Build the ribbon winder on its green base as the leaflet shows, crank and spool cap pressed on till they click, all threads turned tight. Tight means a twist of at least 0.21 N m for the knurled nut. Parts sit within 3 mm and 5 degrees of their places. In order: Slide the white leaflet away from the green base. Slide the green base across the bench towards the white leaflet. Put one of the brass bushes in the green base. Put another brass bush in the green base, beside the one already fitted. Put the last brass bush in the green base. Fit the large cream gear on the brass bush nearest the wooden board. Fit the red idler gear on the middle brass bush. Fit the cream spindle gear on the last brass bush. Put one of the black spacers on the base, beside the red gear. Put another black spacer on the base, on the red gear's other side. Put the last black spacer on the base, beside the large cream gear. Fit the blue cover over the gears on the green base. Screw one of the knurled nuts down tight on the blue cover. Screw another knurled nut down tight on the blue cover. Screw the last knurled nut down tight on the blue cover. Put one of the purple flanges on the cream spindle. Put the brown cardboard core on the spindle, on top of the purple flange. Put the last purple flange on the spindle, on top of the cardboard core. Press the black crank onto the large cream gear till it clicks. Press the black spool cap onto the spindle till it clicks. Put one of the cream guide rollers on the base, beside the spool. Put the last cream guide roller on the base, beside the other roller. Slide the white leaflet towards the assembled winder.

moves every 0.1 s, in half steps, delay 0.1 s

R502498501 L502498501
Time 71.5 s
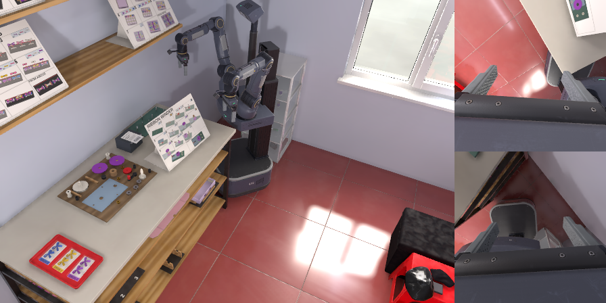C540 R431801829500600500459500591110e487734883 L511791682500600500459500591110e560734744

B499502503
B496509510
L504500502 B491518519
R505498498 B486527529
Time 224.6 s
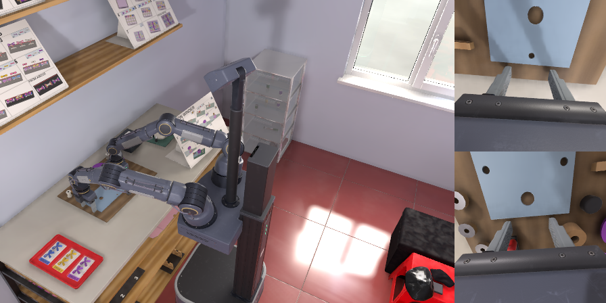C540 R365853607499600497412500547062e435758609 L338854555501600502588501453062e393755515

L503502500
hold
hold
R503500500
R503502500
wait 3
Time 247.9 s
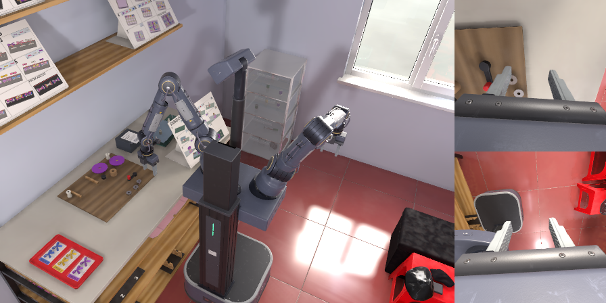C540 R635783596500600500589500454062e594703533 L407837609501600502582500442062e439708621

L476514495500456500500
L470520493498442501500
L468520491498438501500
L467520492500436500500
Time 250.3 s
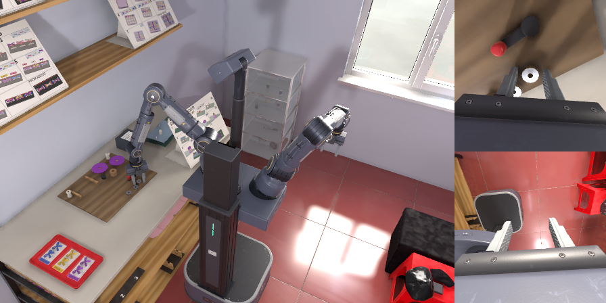C540 R635783596500600500589500454062e594703533 L391853604499600500591501542041e420725625

hold
hold
hold
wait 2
L500476500
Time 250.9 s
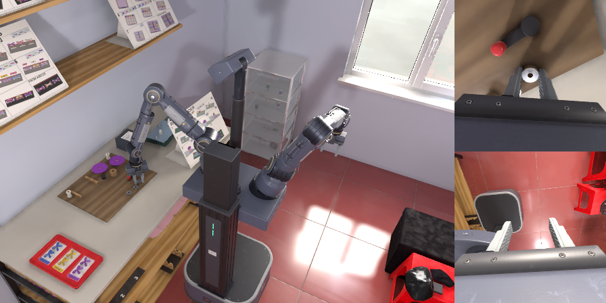C540 R635783596500600500589500454062e594703533 L391853604499600500590501543026e420725625

L502452506
L506440528
L510446554499502498500
L512470581499504498500
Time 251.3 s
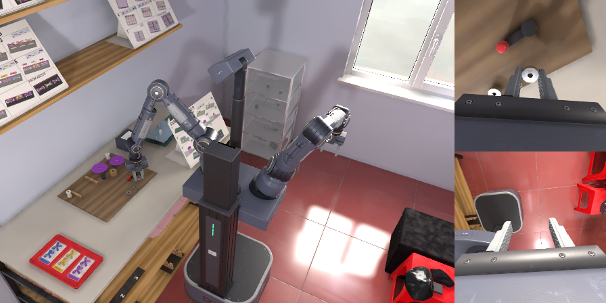C540 R635783596500600500589500454062e594703533 L391844608499600500591501542026e429717629

L513494599500506500500
L514506607500506500500
L515508605500504500500
L518508609502504499500
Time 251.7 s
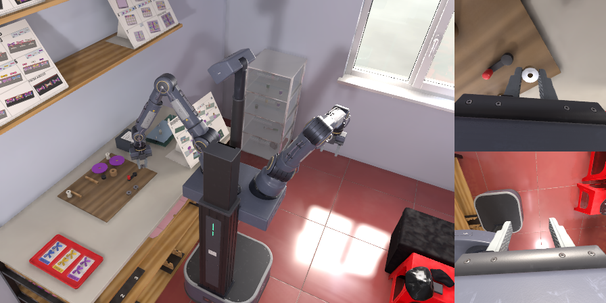C540 R635783597500600500589500454062e594703533 L394842629500600499592501539026e434716636

L518506609503506500500
L520504605501506502500
L523502602500504500500
L529500603500504500500
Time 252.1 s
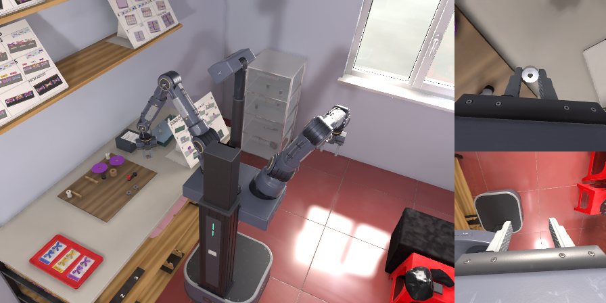C540 R635783597500600500589500454062e594703533 L398844652499600500594501535026e438718645

L530496602502506499500
L536494603502506499500
L539492600500506500500
L542492601500506500500
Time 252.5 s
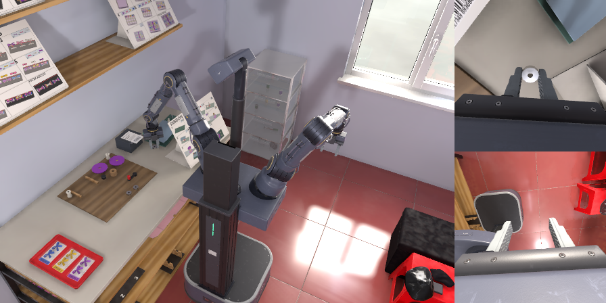C540 R635783597500600500589500454062e594703533 L405843673500600500595500532026e444719654

L542490598500506500500
L543490595503506500500
L544488597503506500500
L542488594500506500500
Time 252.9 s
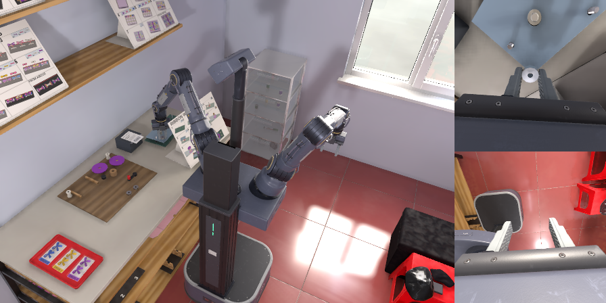C540 R635783597500600500589500454062e594703533 L414841695499600500596500528026e450722661

L540488595500504500500
L536492583500504500500
L530494567502504499500e524522532
L519504543
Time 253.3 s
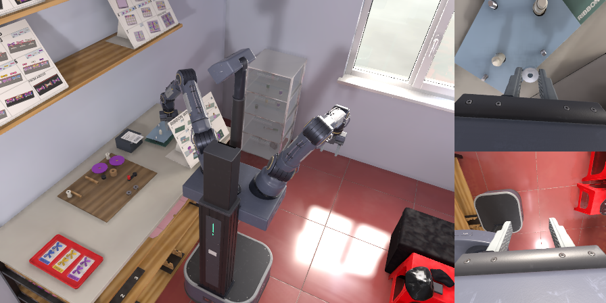C540 R635783597500600500589500454062e594703533 L422840714499600499597501524026e456727669

L512512523
L506510508
hold
hold
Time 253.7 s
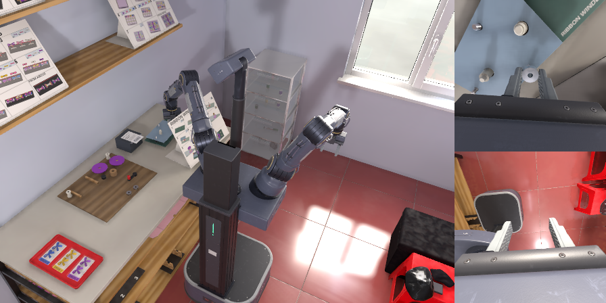C540 R635783597500600500589500454062e594703533 L424842719500600500597500524026e457729671

hold
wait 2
L498496497
hold
L499496496
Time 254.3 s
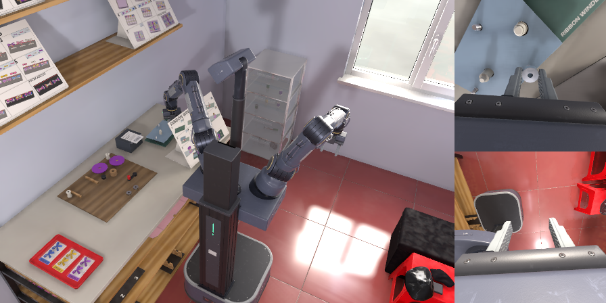C540 R635783597500600500589500454062e594703533 L424841719500600500597500524026e457729671

hold
hold
hold
L499502498
L496506498
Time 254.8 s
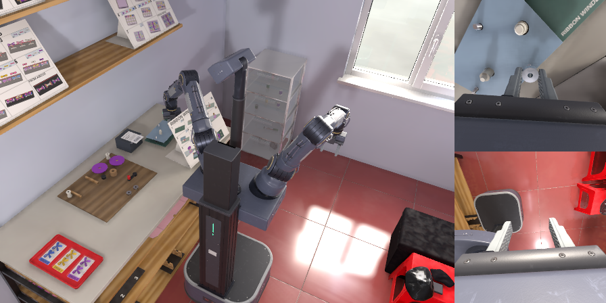C540 R635783597500600500589500454062e594703533 L424841718500600500597500524026e457729671

L496508498
L499508498
L500510497
L500510497
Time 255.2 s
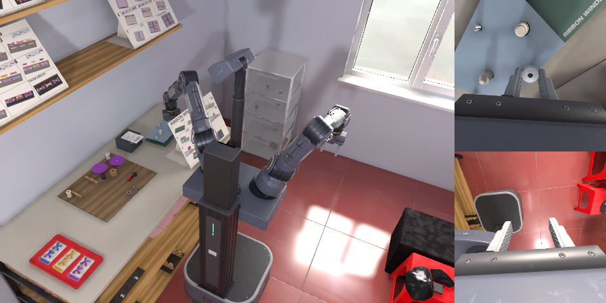C540 R635783597500600500589500454062e594703533 L424844718500600500597500524026e456730672

hold
hold
hold
L499500498
L499504498498508501500
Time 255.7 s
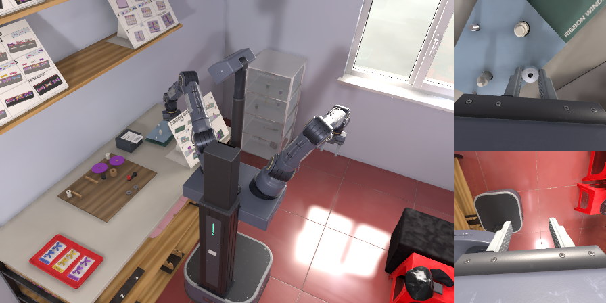C540 R635783597500600500589500454062e594703533 L424845718500600500597500524026e456731673

L500504497498546501500
L500500497500584500500
L500500497500606500500
L500500497500610500500
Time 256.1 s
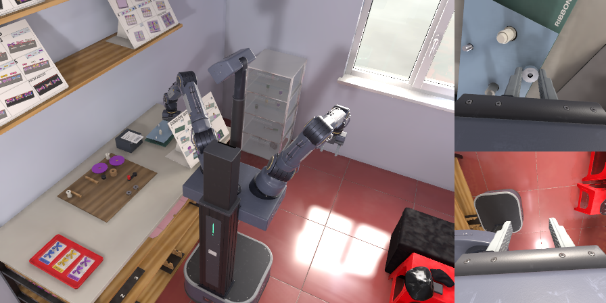C540 R635783597500600500589500454062e594703534 L424845718499600500596501472026e452731671

L502500499500608500500
L502500499500610500500
L503500498500610500500
L503500498500610500500
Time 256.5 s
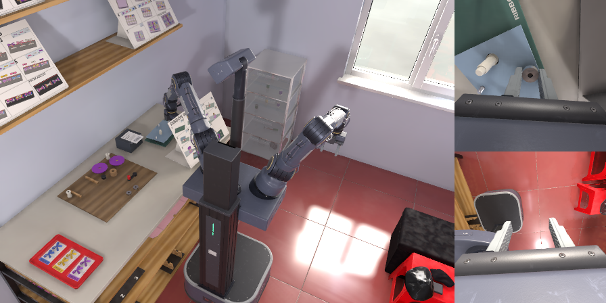C540 R635783597500600500589500454062e594703534 L423845718499600500547501412026e446731668

L503500498499608498500
L502500496499604498500
L502500496499566498500
hold
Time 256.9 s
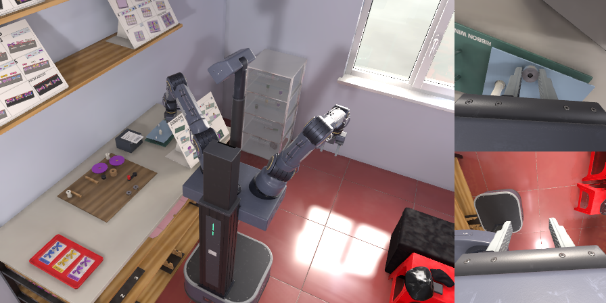C540 R635783597500600500589500454062e594703533 L423845719500600500480500402026e441732665

L502500496500504500500
hold
hold
L502500496499498498510
L502500496499498498509
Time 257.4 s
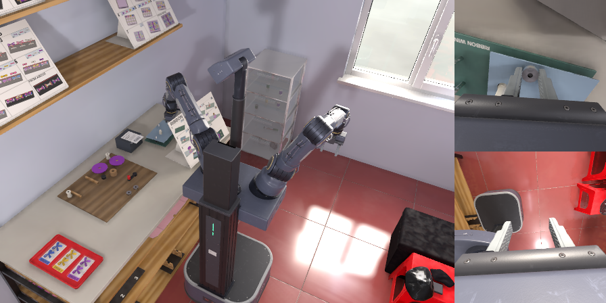C540 R635783597500600500589500454062e594703533 L423845719499600500479500402026e441732665

hold
hold
hold
hold
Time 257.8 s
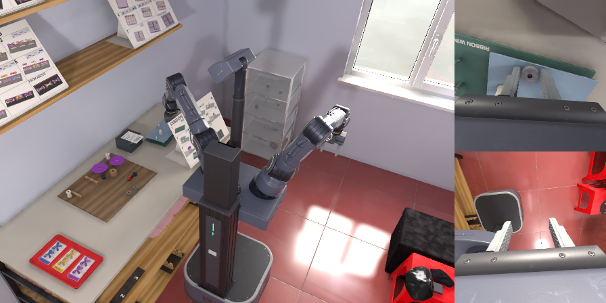C540 R635783597500600500589500454062e594703533 L424846718500600500480500402035e441732665

L500498497500492500500
L500498497501452502500
L502498499501408502500
L502498499500388500500
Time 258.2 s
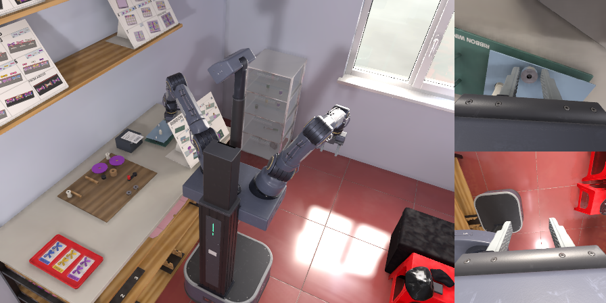C540 R635783597500600500589500454062e594703533 L424846718499600500513500401035e443731666

L499498498500384500500
L499498498500384500500
L502498499500384500500
L500498497500384500500
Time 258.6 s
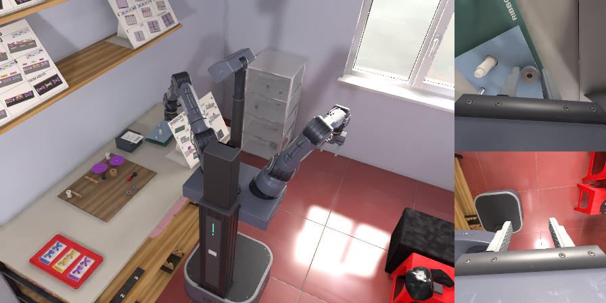C540 R635783597500600500589500454062e594703533 L424846718500600500578500437035e449731669

L499498498500386500500e535502517
L499498498502382499500
L502498499502382499500
L500498497500384500500
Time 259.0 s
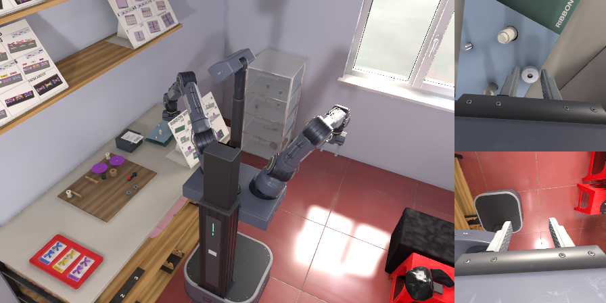C540 R635783597500600500589500454062e594704533 L424846718500600500599500517035e456732673

L500498497500384500500
L499498498500384500500
L500500497500384500500
L500498497500384500500
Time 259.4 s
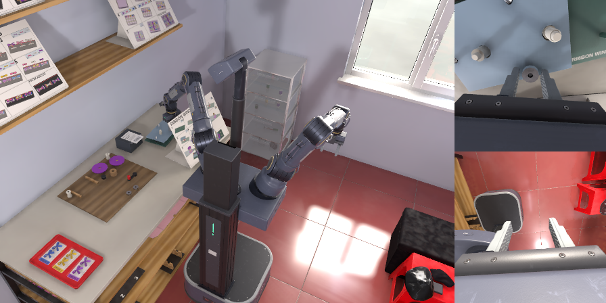C540 R635783597500600500589500454062e594704533 L424846718500600500542500591035e462733676

L500498497500386500500
L499498498501384502500
L499500498501382502500e539518519
L500500497500384500500
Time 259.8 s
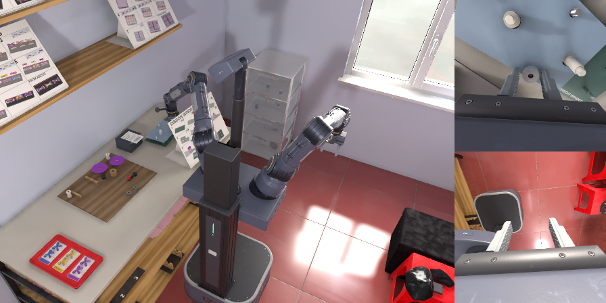C540 R635783597500600500589500454062e594704533 L424846718499600500468500595035e470736680

L500498497500386500500
L500498497502384499500
L499498498502390499484
L499498498500430500500
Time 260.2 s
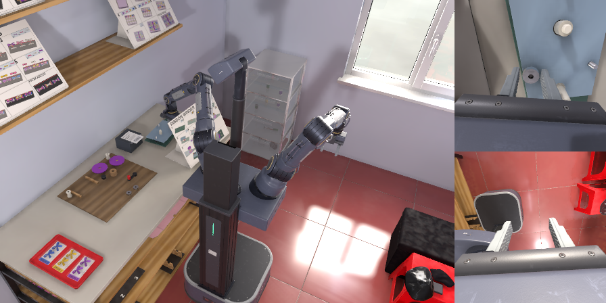C540 R635783597500600500589500454062e594704533 L424846718500600500408500540035e475740683

L500498500501474502500
hold
L500498497500500500500
hold
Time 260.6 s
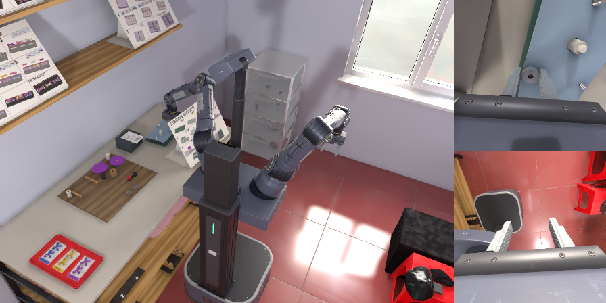C540 R635783597500600500589500454062e594704533 L424846718499600500402499519027e477740683

L500498497500508500500
L500498497500548500500
L500498497499592498490
L500500497499614498500e475484489
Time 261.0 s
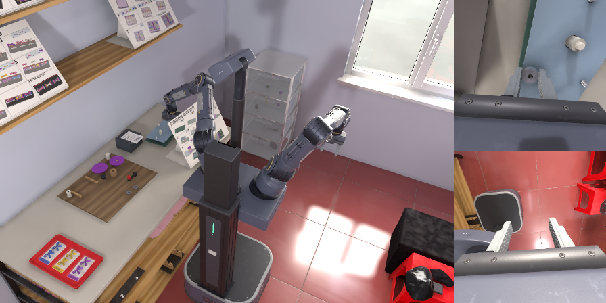C540 R635783597500600500589500454062e594704533 L424846718499600500409499541026e474739682

L502500496500618500500
L502498496500618500500
L502498496499614498500
L502498496497616500500
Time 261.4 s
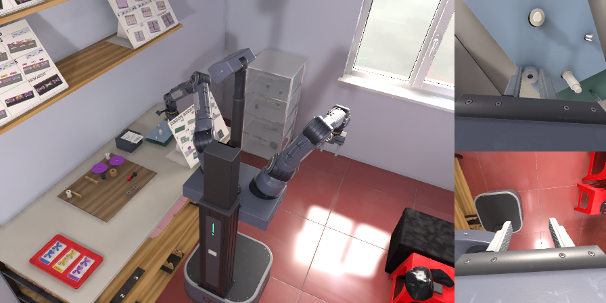C540 R635783597500600500589500454062e594703533 L424846719499600500472499596026e468735679

L502498496497616500500
L502498496499618498500
L502500496499618498500
L502500496500618500500
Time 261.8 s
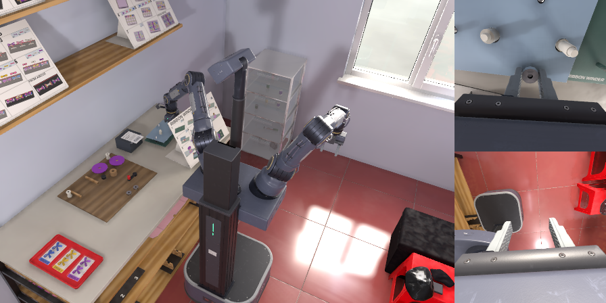C540 R635783597500600500589500454062e594703533 L424846719499600500563500578026e461733676

L502498496500616500500
L502498496497618500500
L501498494497618500500
L501498494500618500500
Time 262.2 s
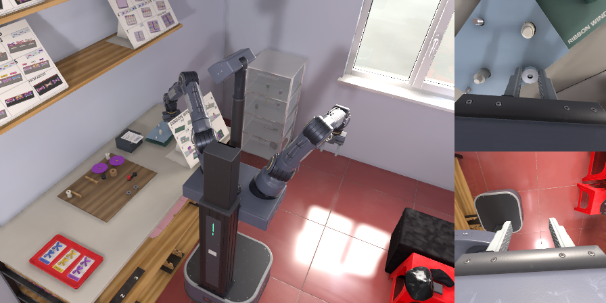C540 R635783597500600500589500454062e594703533 L424846719500600500599500514026e454731672

L501498494500616500500
L501498494498618501500
L501498494498614501500
L501498494500616500500e476502488
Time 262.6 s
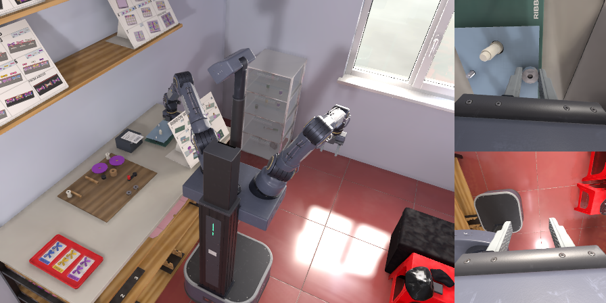C540 R635783597500600500589500454062e594703533 L424846719499600500576500435026e447731669

L501498494500618500500
L499498496498616501500
L499498496498610501500
L499498496499568498500
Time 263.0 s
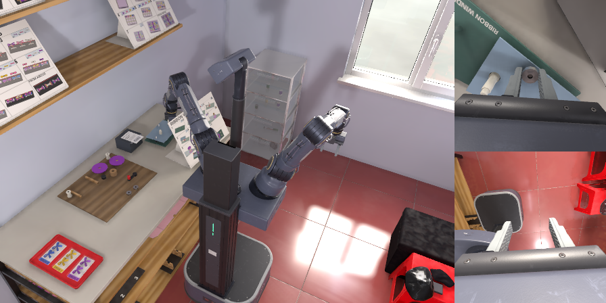C540 R635783597500600500589500454062e594703533 L424846719499600500500500400026e442732666

L500498497499524498500
hold
hold
L500498497500500500510
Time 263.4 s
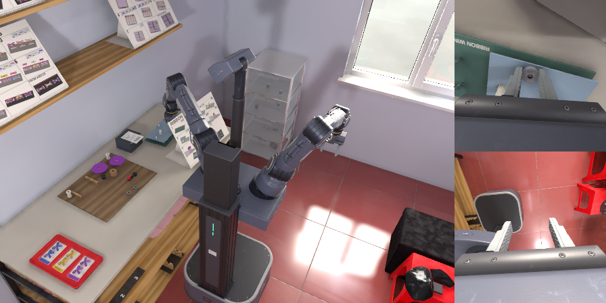C540 R635783597500600500589500454062e594703533 L424846719500600500480500402026e441732665

L500498497500500500509
hold
hold
L500498497500474500500
L499498498500428500500
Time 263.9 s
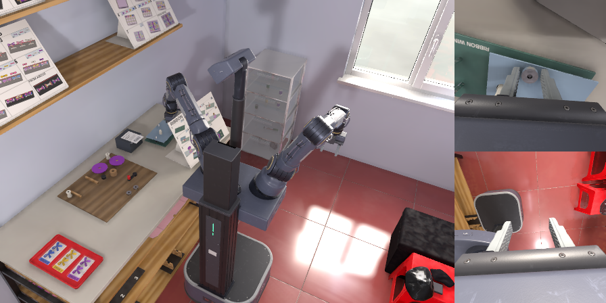C540 R635783597500600500589500454062e594703533 L424846718500600500487500401035e442732665

L499498498501396502500
L500498497501384502500
L503498498500384500500
L502498499500382500500
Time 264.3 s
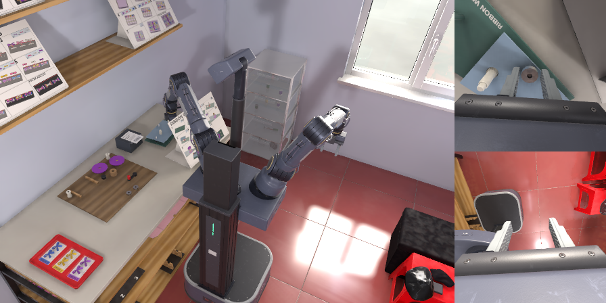C540 R635783597500600500589500454062e594703533 L424846718499600500554500416035e447731668

L499500498500384500500
L499498498502384499500
L499498498502384499500
L500498497500382500500
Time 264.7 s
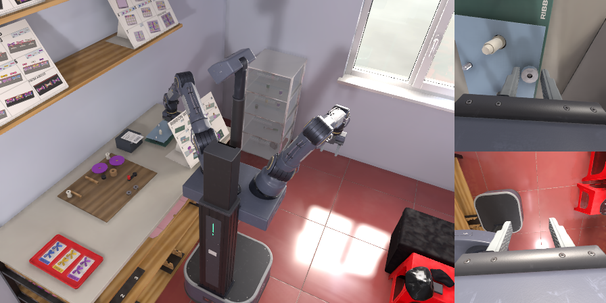C540 R635783597500600500589500454062e594703533 L424846718500600500599500485035e453731671

L500498497500382500500
L502498499500382500500e540506520
L500498497500384500500
L499498498500386500500
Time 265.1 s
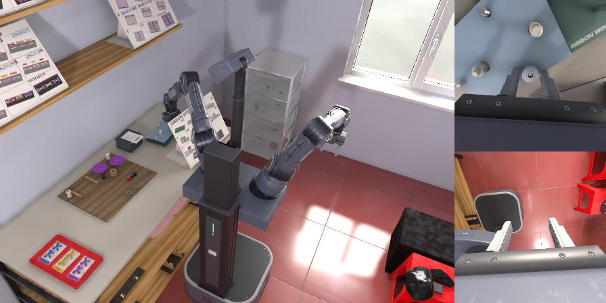C540 R635783597500600500589500454062e594703533 L424846718500600500576500565035e461733676

L499498498500382500500
L502500499500382500500
L500500497501384502500
L499498496501382502500
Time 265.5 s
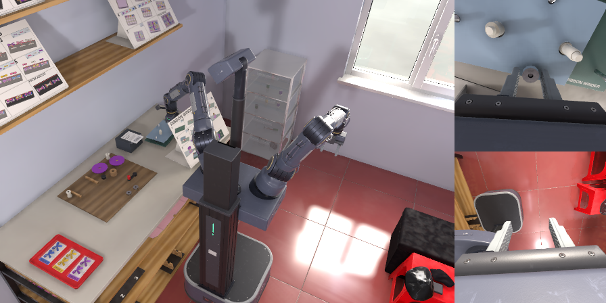C540 R635783597500600500589500454062e594703533 L424846718500600499502501600035e467735679

L500498497502382499500
L499498498502384499500
L499498498500384500500
L502498499500384500500
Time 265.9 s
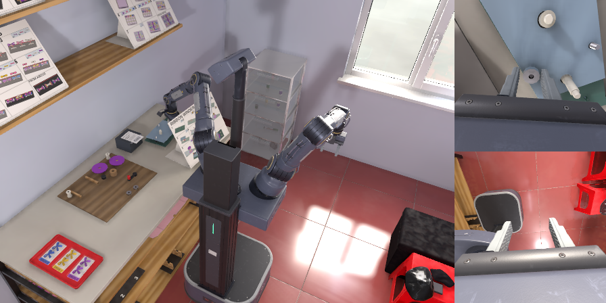C540 R635783597500600500589500454062e594703533 L424846718500600500425500566035e473738682

L500500500501410502484e529520513
L499500498500452500500
hold
hold
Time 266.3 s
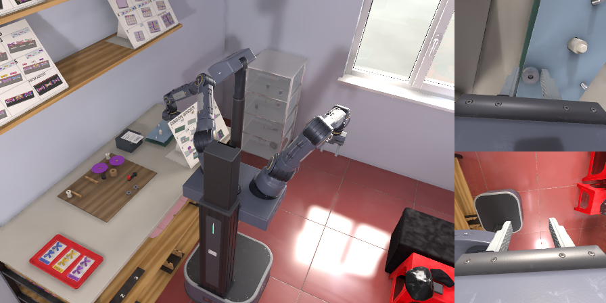C540 R635783597500600500589500454062e594703533 L424846718500600500402500519034e477741684

hold
hold
L502498499500526500500
L500498497500572500490
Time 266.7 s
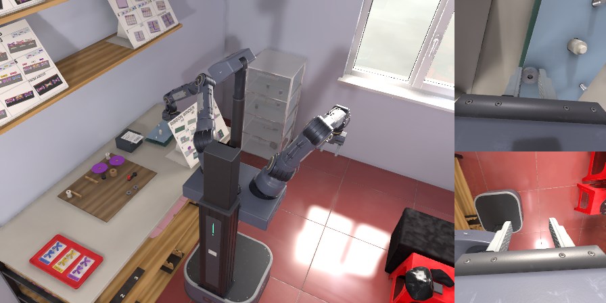C540 R635783597500600500589500454062e594703533 L424846718500600500403500526026e476741683

L500498497500606500500
L500498497500616500500
L503498498500616500500
L503498498500618500500
